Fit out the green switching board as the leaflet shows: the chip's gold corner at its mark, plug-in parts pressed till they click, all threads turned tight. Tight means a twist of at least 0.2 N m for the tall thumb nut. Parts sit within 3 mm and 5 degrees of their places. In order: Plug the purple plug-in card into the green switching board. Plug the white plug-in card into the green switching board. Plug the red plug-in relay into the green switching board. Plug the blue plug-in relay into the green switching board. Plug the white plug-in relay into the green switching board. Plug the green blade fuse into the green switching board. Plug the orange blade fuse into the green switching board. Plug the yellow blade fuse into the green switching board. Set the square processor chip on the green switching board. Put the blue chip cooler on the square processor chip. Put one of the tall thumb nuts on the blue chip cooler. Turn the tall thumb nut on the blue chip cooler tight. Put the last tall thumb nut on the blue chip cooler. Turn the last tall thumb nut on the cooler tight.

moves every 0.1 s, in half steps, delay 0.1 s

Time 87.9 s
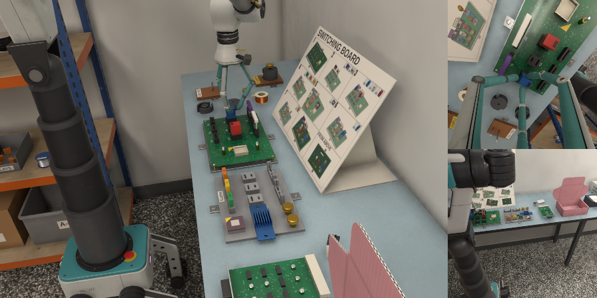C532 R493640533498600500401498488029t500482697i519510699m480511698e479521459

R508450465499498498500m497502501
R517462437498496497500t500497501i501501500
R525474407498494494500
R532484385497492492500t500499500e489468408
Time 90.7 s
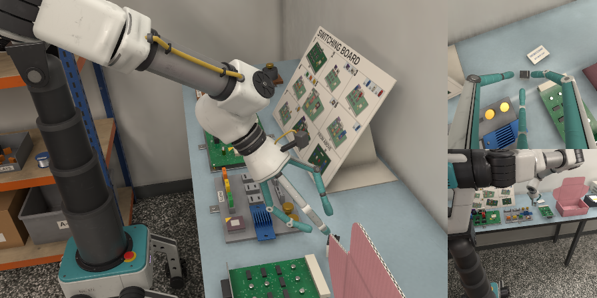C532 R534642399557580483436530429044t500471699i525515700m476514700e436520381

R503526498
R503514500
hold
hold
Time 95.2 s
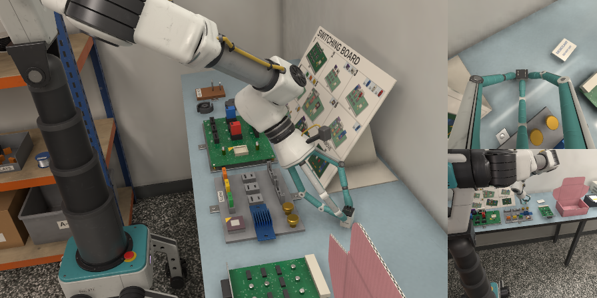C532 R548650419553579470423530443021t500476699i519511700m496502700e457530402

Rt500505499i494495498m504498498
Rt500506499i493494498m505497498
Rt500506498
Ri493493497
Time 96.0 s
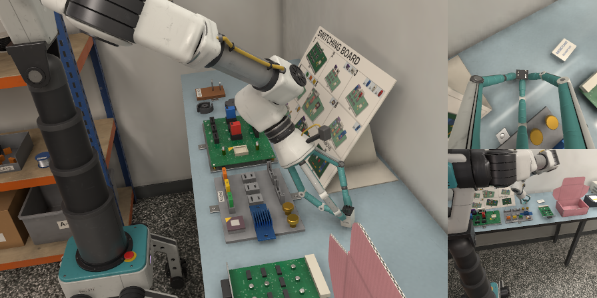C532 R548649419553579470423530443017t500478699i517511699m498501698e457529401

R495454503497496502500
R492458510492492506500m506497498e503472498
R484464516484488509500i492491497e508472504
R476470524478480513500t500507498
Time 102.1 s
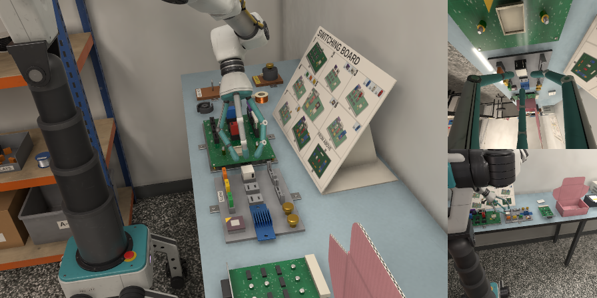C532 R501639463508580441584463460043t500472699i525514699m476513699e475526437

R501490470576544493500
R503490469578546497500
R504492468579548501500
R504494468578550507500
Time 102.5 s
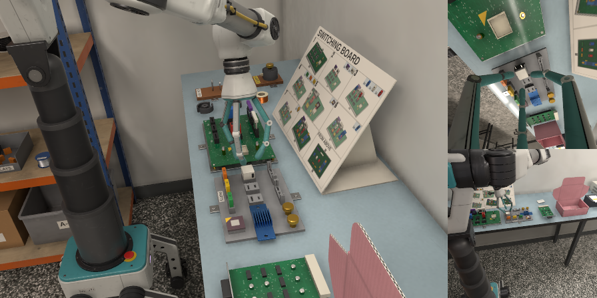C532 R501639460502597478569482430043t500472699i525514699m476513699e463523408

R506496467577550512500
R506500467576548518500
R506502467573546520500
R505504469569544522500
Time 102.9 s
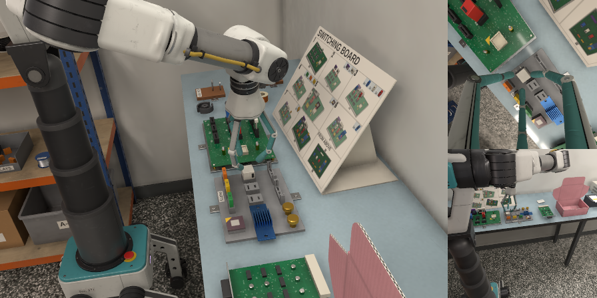C532 R501639458495598522546521414043t500472699i525514699m476513699e445528389

R505504472562538523500
R504504478555532523500
R505504482544524521500
R502504489533518516500
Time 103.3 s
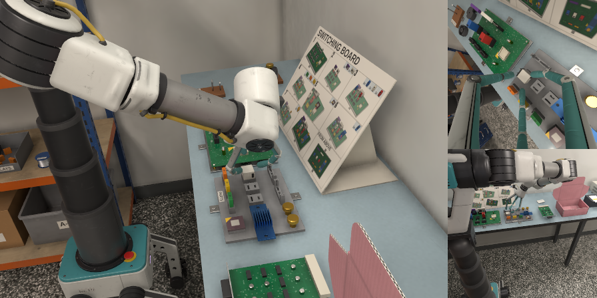C532 R501639455492582556522556420043t500472699i525514699m476513699e435536383

R500504493522512511500
R498508497515508507500
R498514501
R497520507
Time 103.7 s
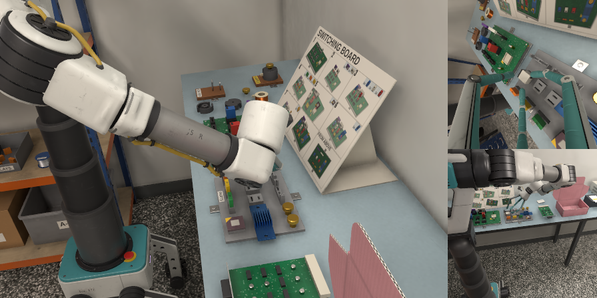C532 R502639454491572569510570429043t500472699i525514699m476513699e433541384

R496520508
R496516508
R496510505
hold
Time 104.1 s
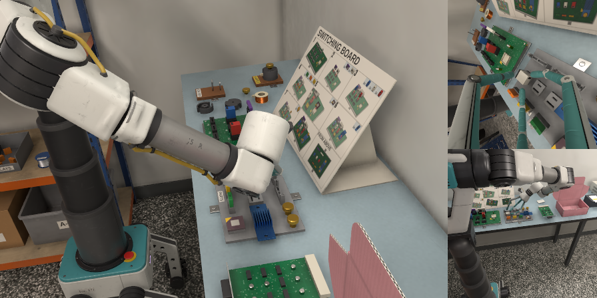C532 R502643455491571570509571430043t500472699i525514699m476513699e434544385

hold
hold
R496500505500498500500t500499500i500501500m498501500
R497502509500494500500
R498506514
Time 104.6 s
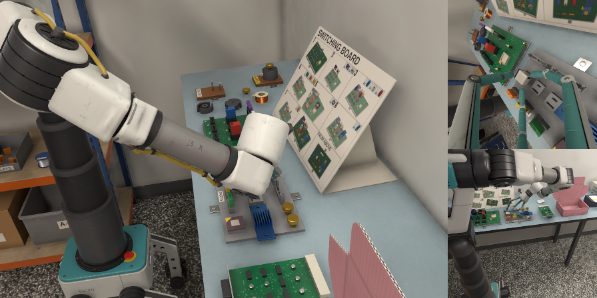C532 R502644455491571570510571430043t500472699i525514699m476514699e434544385

R497506517500494500500
R494508516e515504511
R495508513t500502500i498499500m502499500e511504509
R497504509t500505500i497498500m504498500
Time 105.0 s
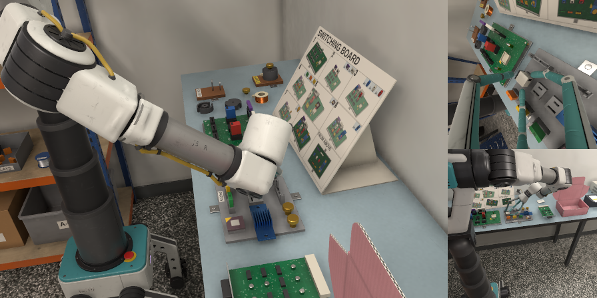C532 R501645457488570570512571431045t500471699i524515699m475514699e436546387

R497502507i497498500
Rt500504500i497498500m503498500
Rt500504500i497498500m503498500
Rt500504500i497498500m503498500
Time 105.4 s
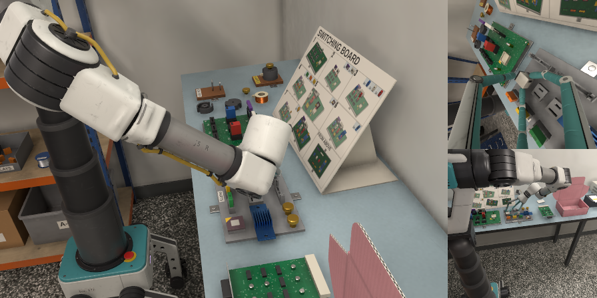C532 R501646458488570570512571431036t500476699i521512699m479512699e436546388

Rt500504500i497498500m503498500
Rt500504500i501500500m500501500
Rt500504500i501501500
Rt500504500
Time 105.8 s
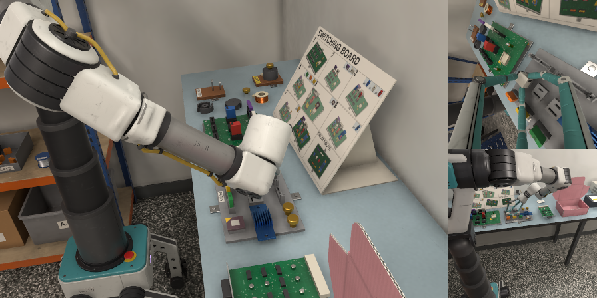C532 R501646458488570570512571431029t500482699i519511699m480511699e436546388

Rt500504500
Rt500504500
Rt500504500
Rt500504500
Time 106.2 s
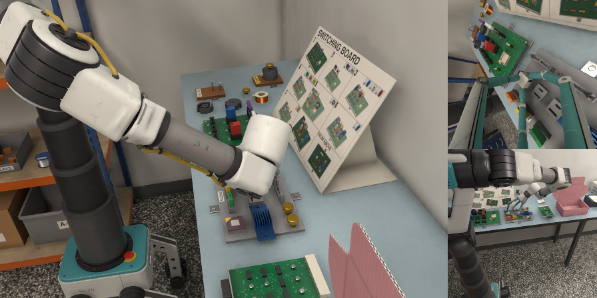C532 R501646458488570570512571431026t500488699i520512699m480512699e436546388

Rt500504500
Rt500504500
Rt500502499i496498499m503498499
Rt500506497i491495497m508495497
Rm508495498
R497498502t500506498i491495498m509495498
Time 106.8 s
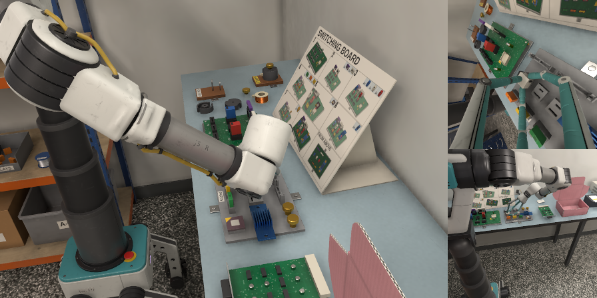C532 R501646458488570570512571431021t500493698i518511699m481511698e436546388

Rt500506498i490494497m511494497
Rt500507498i489494497
Rm511495497
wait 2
R498482501
R498468501
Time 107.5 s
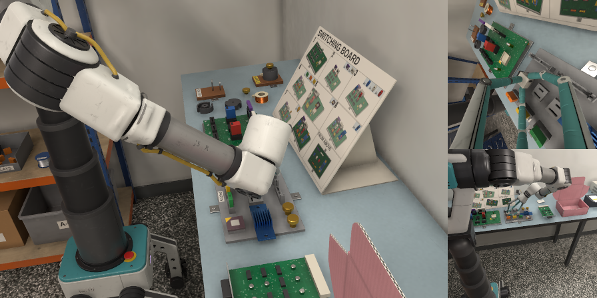C532 R501646458488570570512571431019t500494698i518510699m482510699e436546388

R498460501498500501500
R498460504498502504500t500504498i488495496m512495496
R497466507499506508500
R500472510496512512500
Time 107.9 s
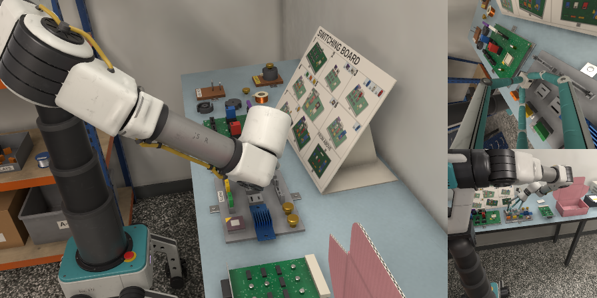C532 R501641458488571570511571430018t500495698i518510699m482510699e436543386

R502476513494516519500t500504499
R504480517491522526500i488496496
R507482524490528534500
R508484529487534538500
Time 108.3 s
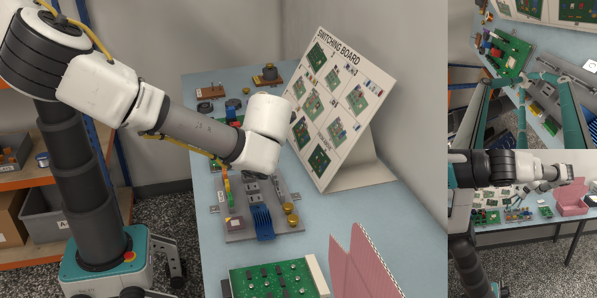C532 R502638460487572569498569428018t500495698i518509699m482510699e437541386

R511486534485540545500
R511488536481546550500
R513488540480552555500i487496497
R514490544475558559500m513496496
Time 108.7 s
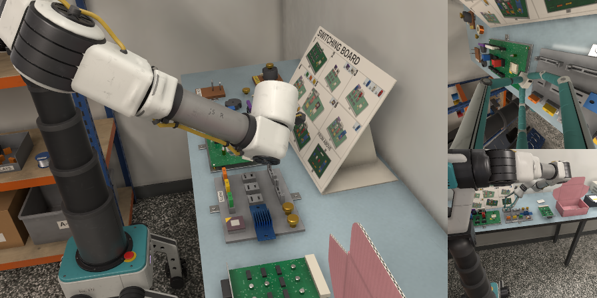C532 R504636465483574566462557427018t500495698i518510699m482510699e443539390

R515490546475562562500i487496496e544482535
R516492547472564561500t500503499
R515494546472564561500
R516496547471564559500
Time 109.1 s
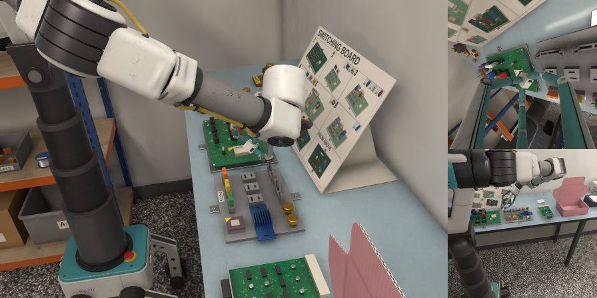C532 R506635471480576562428531438018t500495698i518510699m482510699e448536394

R515496546470566558500
R516496547468566559500
R516496547467566557500m514496496
R514496549467566557500
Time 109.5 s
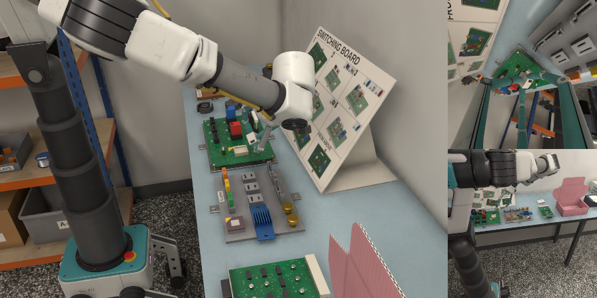C532 R509635478476578557405494468018t500495698i518510699m482510699e456534401

R515496546464568554500i486496496
R515496546465568551500
R514496544465564548500t500502500e540486560
R513498542468560544500
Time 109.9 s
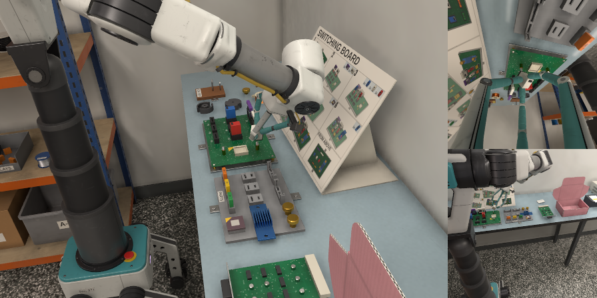C532 R511635485471580552408461509018t500495698i518510699m482510699e463532410

R512498538470554541500
R511500534472550537500e522512548
R509500530475542530500e513516540
R507502527478536525500e515516539
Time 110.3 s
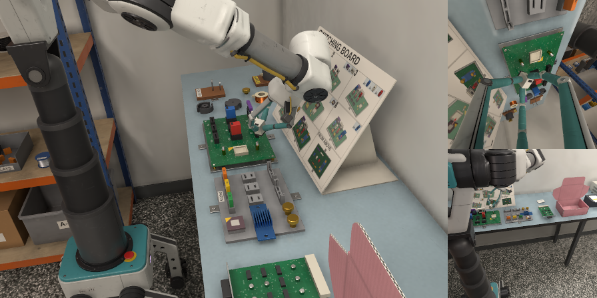C532 R514635491467581548428446544018t500495699i518510699m482510699e468531420

R506502523484528519500
R504502519488522514500
R502506513492516510500
R500510510495510506500
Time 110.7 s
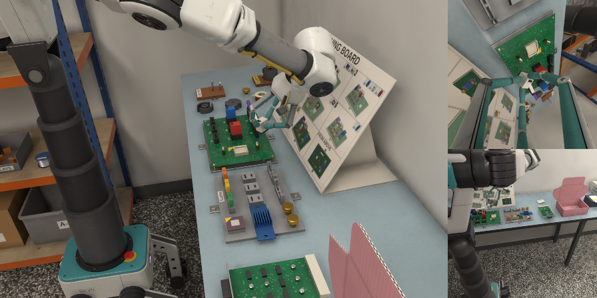C532 R515636495466582545445443561018t500495699i518510699m482510699e470532425

R499518506
R498522504
R497522502
R497518502
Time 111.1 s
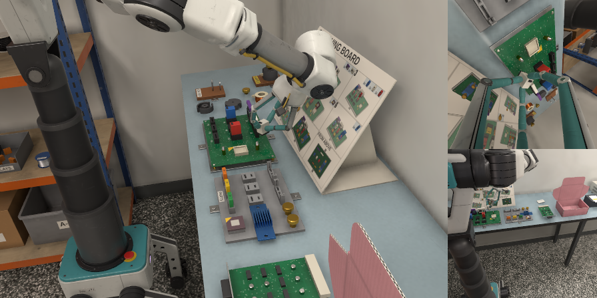C532 R515639496465582545450443565018t500495699i518510699m482510699e471534427

Rm514497496
hold
hold
Ri486497496
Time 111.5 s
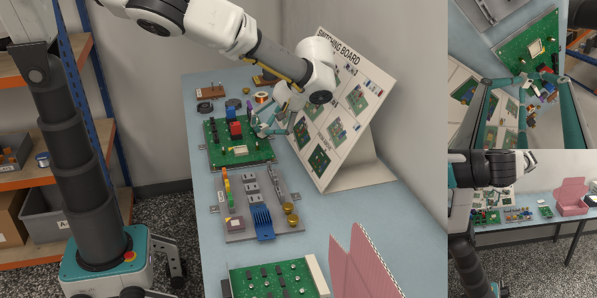C532 R515641496465582545450443565018t500495699i518510699m482510699e471536428

hold
Rt500502499
R497500500498500501500
R498504501495502503500
R498510501495502506500
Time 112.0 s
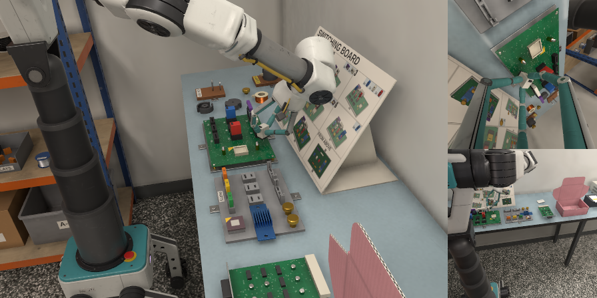C532 R515642496465582545450443565018t500495698i518510699m482510699e471536428

R500512503e497528519
R498510501e499528516
R498506501e496522508
R498504501
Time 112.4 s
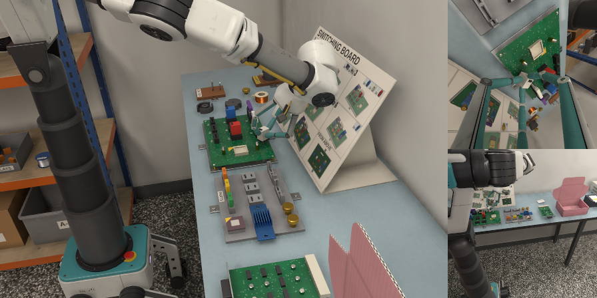C532 R515644496463582543452443567018t500495698i518510699m482510699e471539431

hold
hold
hold
R497498502t500501500i493499498m507498498
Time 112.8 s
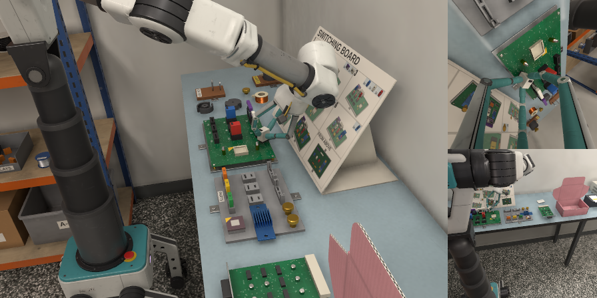C532 R516644496463582543452443567018t500495698i518510699m482511699e471540432

R497496502t500499500i499500500m500499500
Ri501500500m499500500
Rt500498500i501501500m499501500
Rt500498500i501501500m499502500
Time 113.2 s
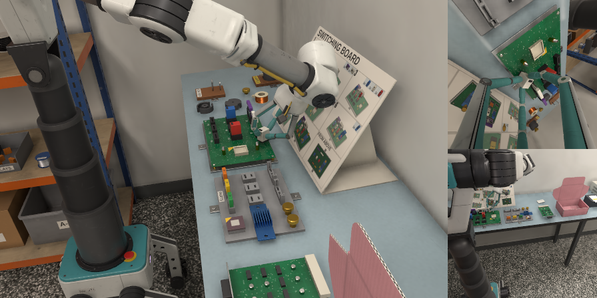C532 R516644496463582543452443567021t500494698i520510699m481511699e471540431

R497494500t500497500i502501500m498502500
R501484494t500486501i507504500m493504500
R508474490499498498500t500482501i507505500m492504500
R506470491499494496500i504503500m495502500
